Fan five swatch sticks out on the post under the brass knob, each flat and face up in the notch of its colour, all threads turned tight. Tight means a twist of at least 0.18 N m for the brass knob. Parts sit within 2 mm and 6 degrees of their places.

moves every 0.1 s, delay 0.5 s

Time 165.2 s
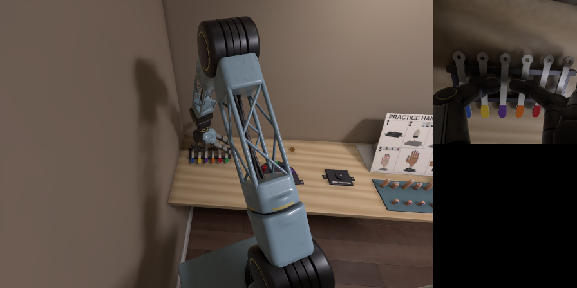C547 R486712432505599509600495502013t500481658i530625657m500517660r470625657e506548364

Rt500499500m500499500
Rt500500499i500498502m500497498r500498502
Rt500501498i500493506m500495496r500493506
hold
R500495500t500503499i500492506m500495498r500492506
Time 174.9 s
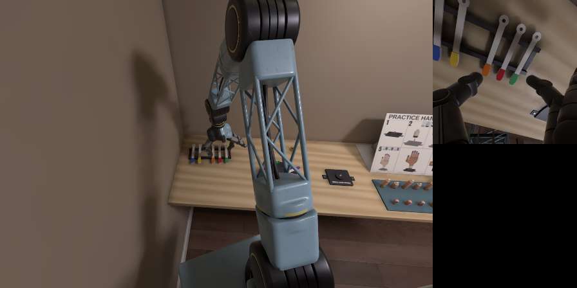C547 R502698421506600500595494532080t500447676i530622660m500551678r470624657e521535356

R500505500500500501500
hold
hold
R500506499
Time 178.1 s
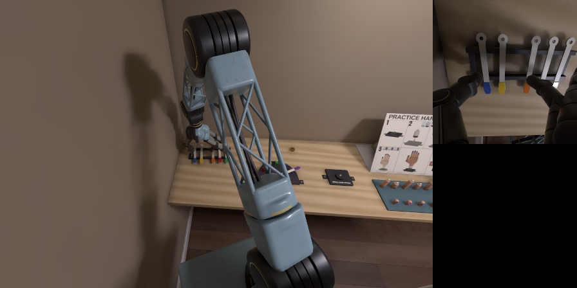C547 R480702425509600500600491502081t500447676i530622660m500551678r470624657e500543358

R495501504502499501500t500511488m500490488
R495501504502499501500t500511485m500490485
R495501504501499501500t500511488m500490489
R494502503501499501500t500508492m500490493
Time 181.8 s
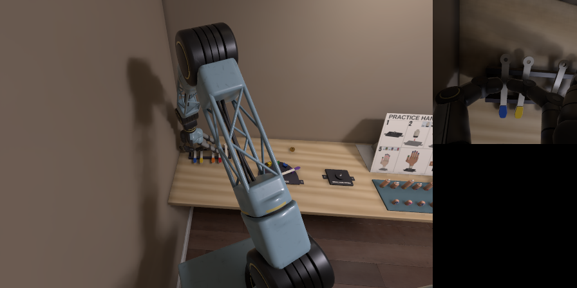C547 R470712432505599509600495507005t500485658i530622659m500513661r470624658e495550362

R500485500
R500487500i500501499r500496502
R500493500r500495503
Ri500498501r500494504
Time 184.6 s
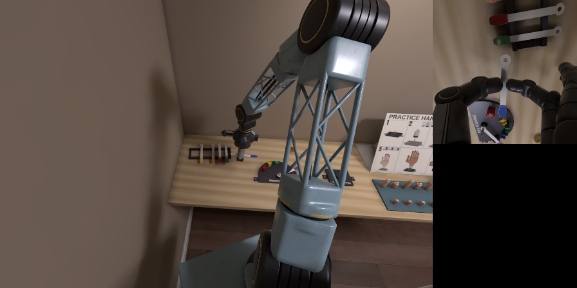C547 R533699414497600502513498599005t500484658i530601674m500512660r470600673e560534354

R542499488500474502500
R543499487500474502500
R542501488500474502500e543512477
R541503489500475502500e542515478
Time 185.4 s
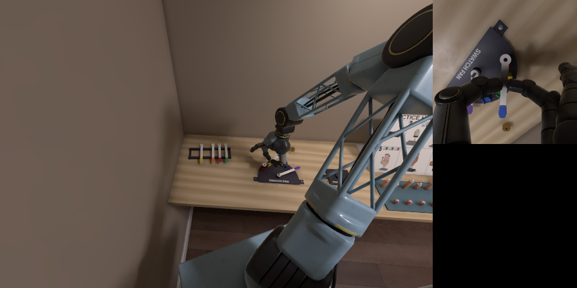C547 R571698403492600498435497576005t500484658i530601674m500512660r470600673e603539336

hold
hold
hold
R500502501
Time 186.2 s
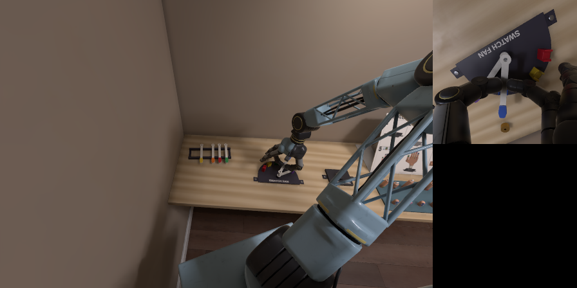C547 R583703400491599496419495558005t500484658i530601674m500512660r470600673e613545333

R500509500
R500510500
R500509500
R500506500
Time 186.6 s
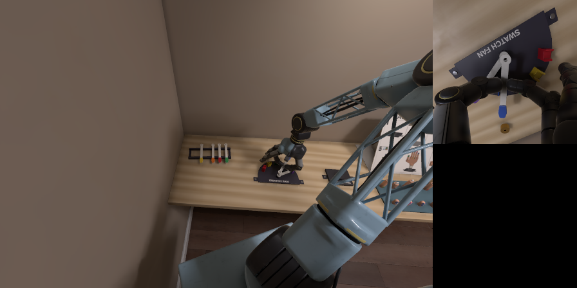C547 R583704400491599496419495558005t500484658i530601674m500512660r470600673e613546334

R500502500501499500500
hold
hold
R500500500t500502499m500497499
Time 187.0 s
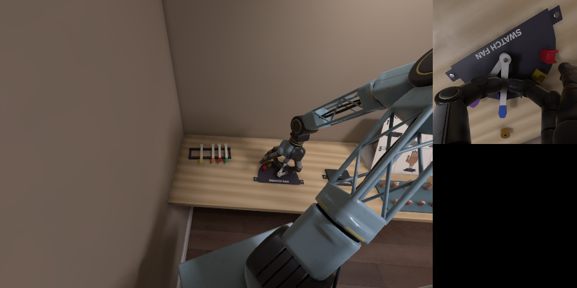C547 R583708400491599495419495558005t500484658i530601674m500512660r470600673e613548336

R500501500t500500499m500499500
Rt500499500m500501500
hold
Rt500498500m500502500
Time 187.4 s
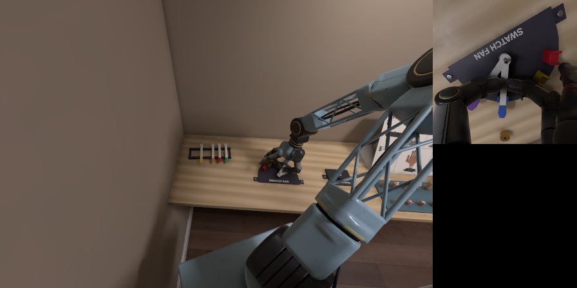C547 R583709400491599496418495557005t500484658i530601674m500512660r470600673e613548337

Rt500496500i500509495m500504500r500509495
Rt500497500i500516490m500504500r500517490
Ri500515490r500518488
R500498499i500511492
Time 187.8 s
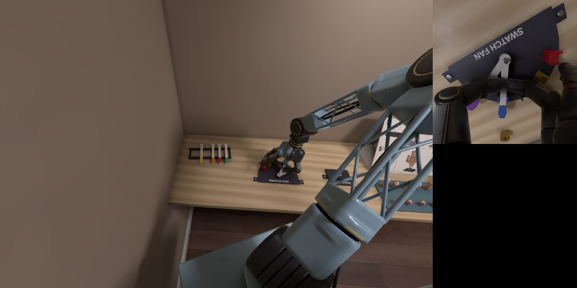C547 R583709400491599496418495557005t500484658i530601674m500512661r470600673e613548337

R500491499r500505496
R498482501500503500500i500505496r500504497
R486478507499515498500i500504497r500504497e482483499
R472480513499528497500i500504497r500504497
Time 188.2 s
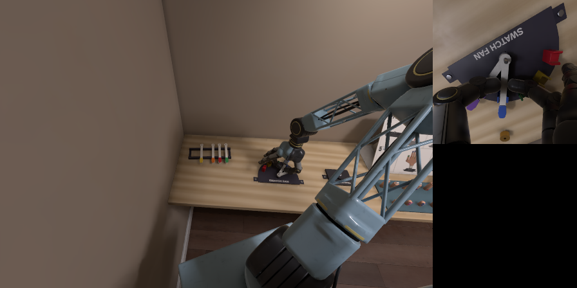C547 R583709400491599496418495557011t500481658i530609669m500515660r470608669e613548337

R465488516499534497500
R466495516499535498500r500502498
R467499516499534498500i500502498
R467499516500534498500
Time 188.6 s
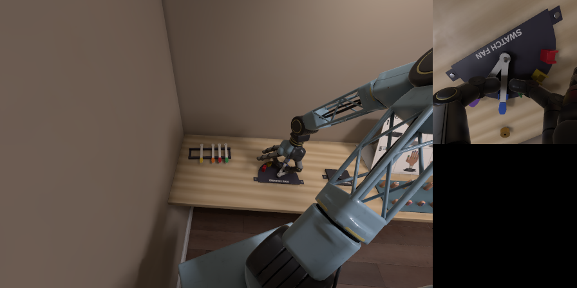C547 R583706400491600496419495559013t500481658i530620661m500517661r470620661e612546335

R466498515500534498500
R468498515500533498500e458494516
R468499516501533498500e459496515
R467499515501533498500
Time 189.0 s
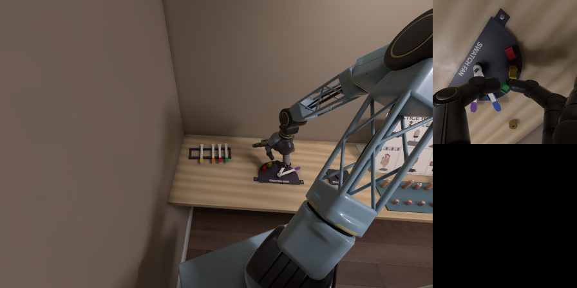C547 R570700406493600499454498589013t500481658i530623658m500517661r470624658e596538341

R467498515501533499500
R467499515502534499500
R467499516502534499500
R466499516502534499500
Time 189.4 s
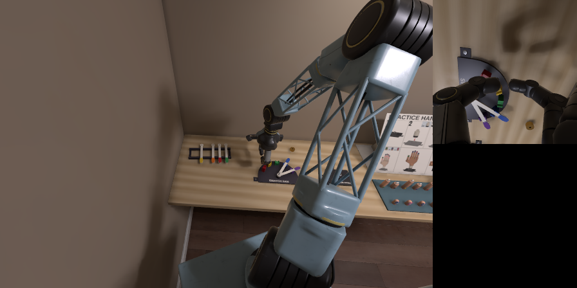C547 R554700413496600501509499600013t500481658i530625657m500517661r470625657e573535351

R467499516502534499500
R466499516503535499500e456502505
R465499516503535500500e456503504
R466501516503535500500e455506504
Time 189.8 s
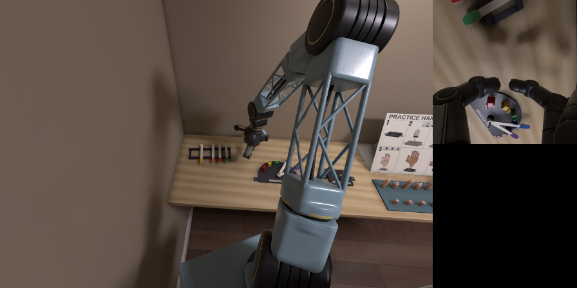C547 R540699420499600504556497583013t500481658i530625657m500517661r470625657e554534356

R469509515503531500500
R476517512503525500500
R487520506502514500500
R496517502
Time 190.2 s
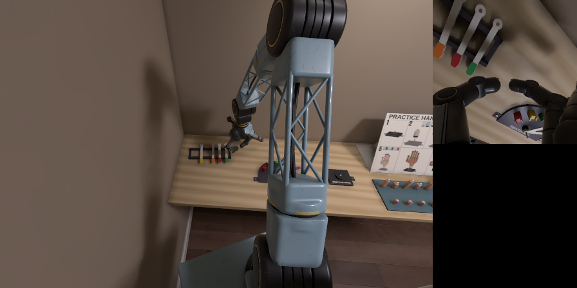C547 R527699426502600506587495549013t500481658i530625657m500517661r470625657e540534358

R500510500
hold
hold
hold
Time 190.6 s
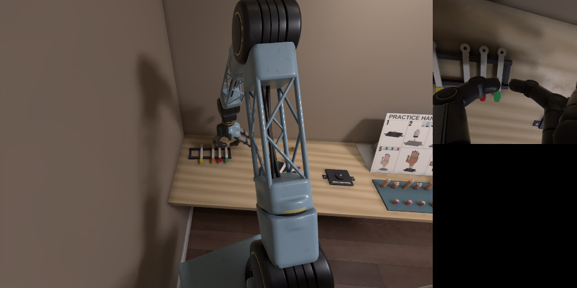C547 R514702432505600508600495505013t500481658i530625657m500517661r470625657e523539361

R501505499
R501510499
R500511500
R500508500
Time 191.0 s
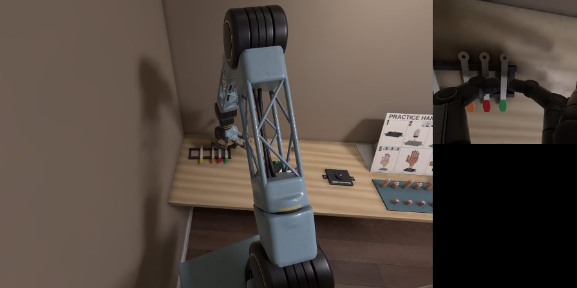C547 R513707433505599509600495501013t500481658i530625657m500517661r470625657e520542363

R500504500
hold
hold
Rt500504500m500496500
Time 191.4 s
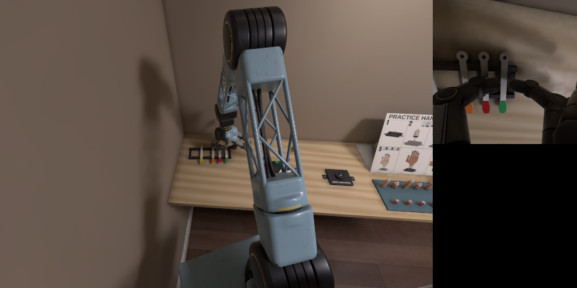C547 R513709433505599509600495502013t500481658i530625657m500517661r470625657e520543364

Rt500505500m500494500
Rt500505500
Rt500504500m500494500
Rt500499500m500498499
Rt500501498i500497502m500495497r500497502
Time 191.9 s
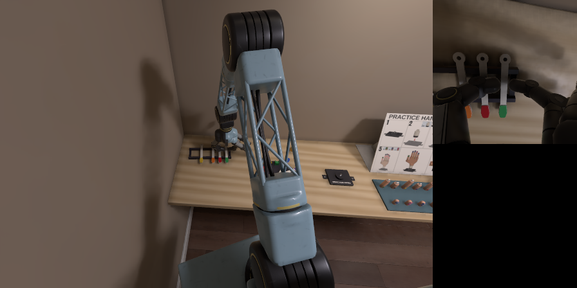C547 R513711433505599509600495502013t500481658i530625657m500517661r470625657e519545366

Rt500502498i500493506m500494496r500493506
Rt500503498i500493506r500493506
R500497500t500504498i500492506r500492506
R500491500i500492506r500492506
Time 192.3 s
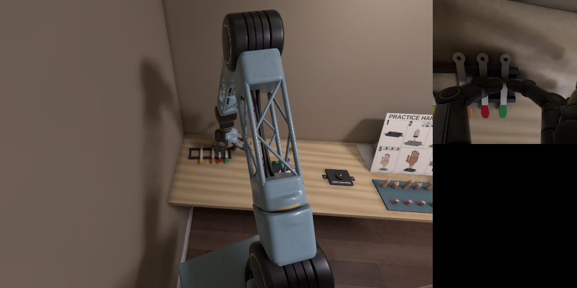C547 R513711433505599509600495502005t500485658i530625657m500512661r470625657e519545366

R500486500i500492506r500492506
R500485499i500492505r500492505
R500489499i500492505r500492505
Ri500493504r500492505
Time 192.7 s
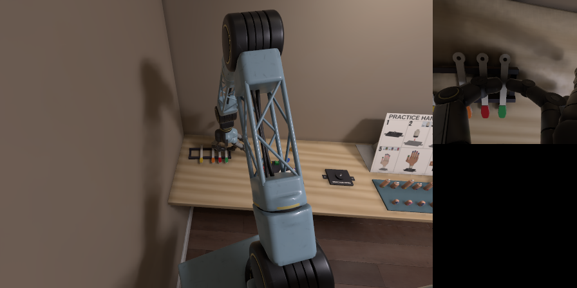C547 R513711433505599509600495502005t500484658i530619661m500511661r470619661e519545366

Ri500493504r500493504
hold
hold
R502491500500498500500
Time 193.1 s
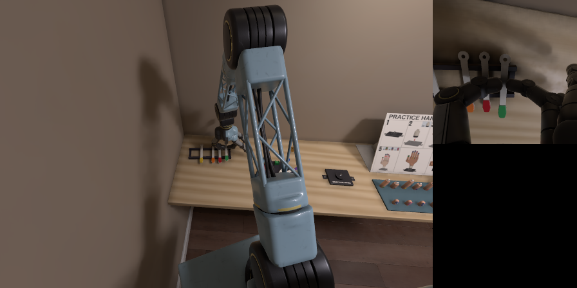C547 R513706432505599509600495502005t500484658i530608669m500511661r470608669e520541362

R505484498499493500500
R515485493498480499500
R524493488497467499500
R529497486496461499500e547494498
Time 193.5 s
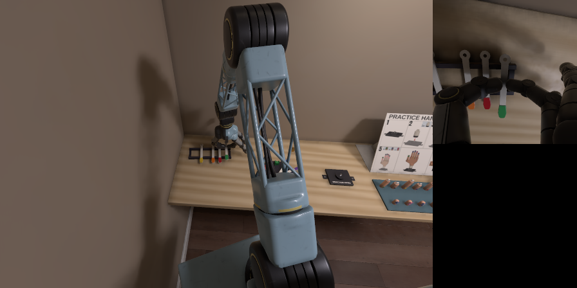C547 R513705432505599509600495502005t500484658i530602673m500511661r470601673e520541362

R531498485496459499500
R531499486496458500500
R530499485496458500500
R531499485496458500500
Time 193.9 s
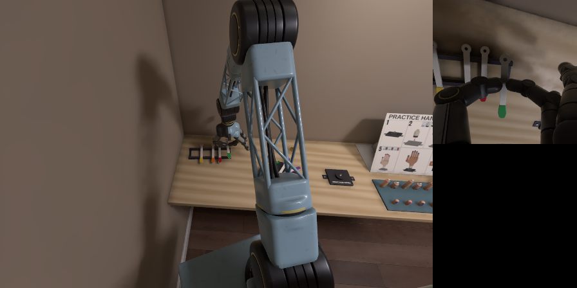C547 R518701431504600508597494522005t500484658i530601674m500511661r470601673e529537359

R530499485497459500500
R530499486497460501500e548502491
R530499486497460501500e549504490
R531499485497459502500
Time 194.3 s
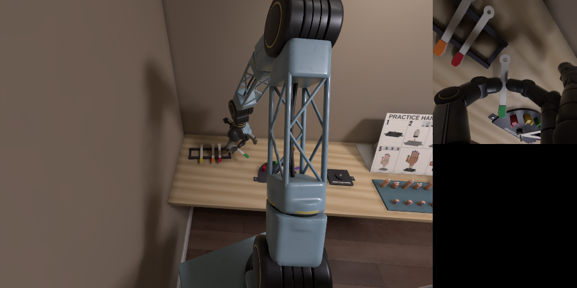C547 R529700425502600505572495569005t500484658i530601674m500511661r470601673e544535358

R530499485497458502500
R531499485498458502500
R530500485498458503500
R530499485498459503500
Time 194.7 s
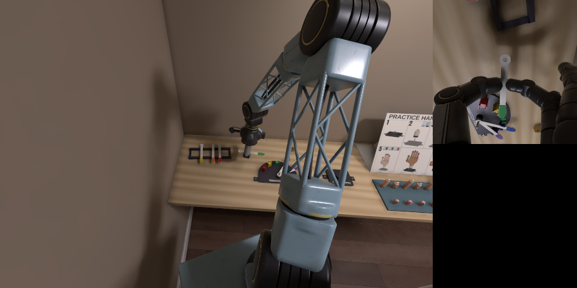C547 R542699419501600502518498598005t500484658i530601674m500511661r470601673e563535355

R531499485499459503500e546512480
R530499486499459504500
R530500486499460504500
R527502488499463504500
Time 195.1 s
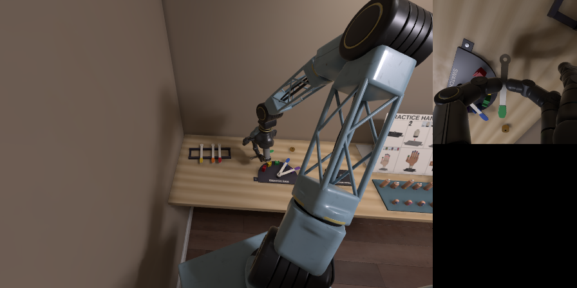C547 R555699412499600498457501591005t500484658i530601674m500511661r470601673e582537349

R521506489500470503500
R513511494500482502500
R505513498500493501500e510512502
R501508500500498500500e504507503
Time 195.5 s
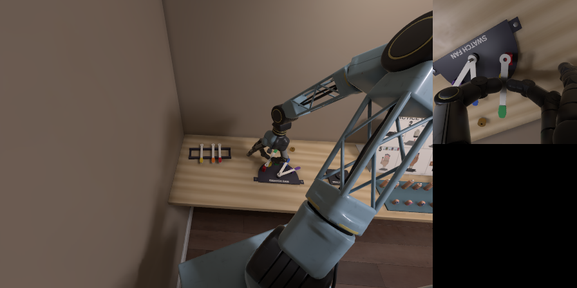C547 R568699406496600495413499549005t500484658i530601674m500511661r470601673e602542341

Re501502502
hold
hold
R499501500
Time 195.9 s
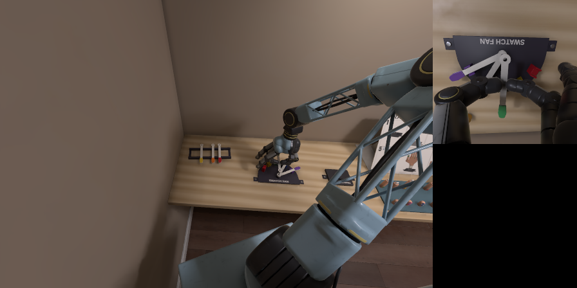C547 R577701402494600492400495507005t500484658i530601674m500511661r470601673e614548335

R499502500
R499503500
R500504500
R500505499
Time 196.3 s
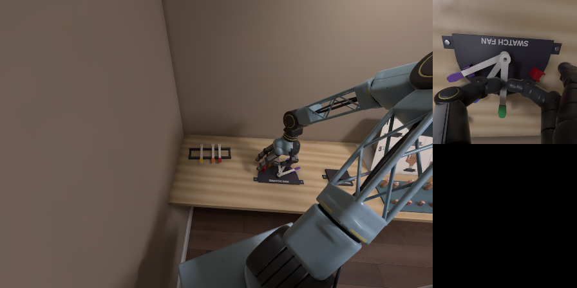C547 R578703402494600492400495506005t500484658i530601674m500511661r470601673e615550336

R500507499
R500508500
R500508500
R500505500
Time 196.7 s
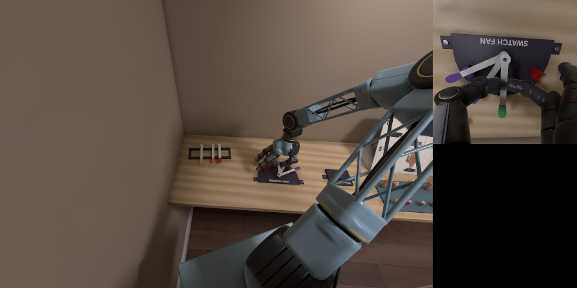C547 R577704402494600492400495506005t500484658i530601674m500511661r470601673e615550337

hold
hold
hold
R500501500t500502499m500497499
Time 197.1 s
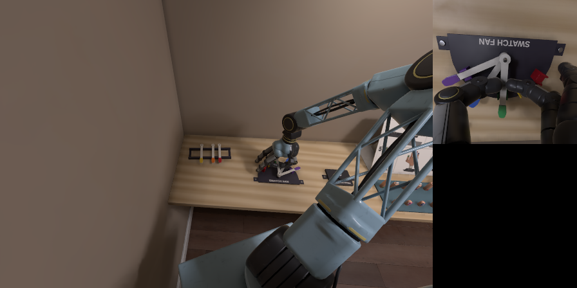C547 R577707402494600492400495506005t500484658i530601674m500511661r470601673e615551338

Rt500501500m500499500
Rt500499500m500501500
hold
Rt500498500m500502500
Rt500496500i500509495m500505500r500509495
Rt500497500i500516490r500515491
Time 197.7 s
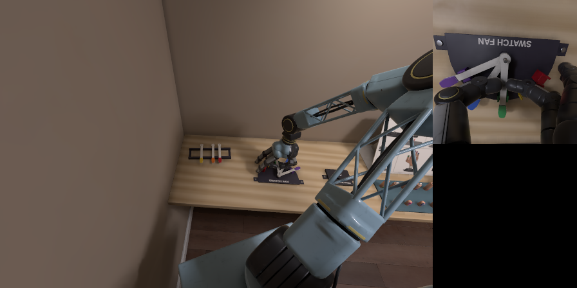C547 R577708402494600492400495506005t500484658i530601674m500511661r470601673e615552339

Rt500499499i500516489m500503499r500516489
R499499500i500514489r500514489
R499492500i500510492r500510492
R497483500500503499500
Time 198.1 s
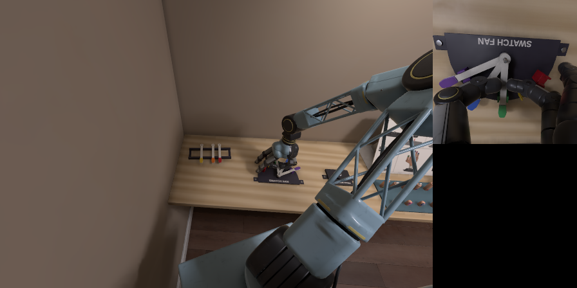C547 R577709402494600492400495506007t500483658i530601674m500513661r470601673e615552339

R485480504500514498500i500504497r500504497e483484499
R470483510500527497500
R460490513500534497500
R458496513500536496500
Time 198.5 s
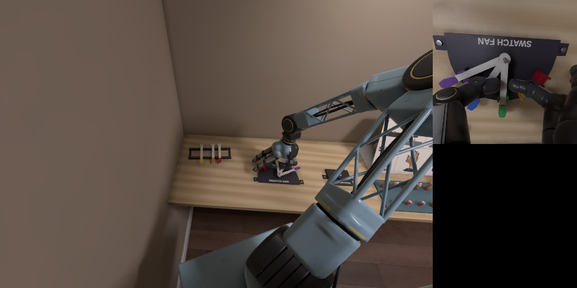C547 R577708402494600492400495506013t500481658i530619661m500516660r470619661e615552339

R459499513500537497500
R459499513501537497500e456490520
R460498513501536497500
R460499512501535498500
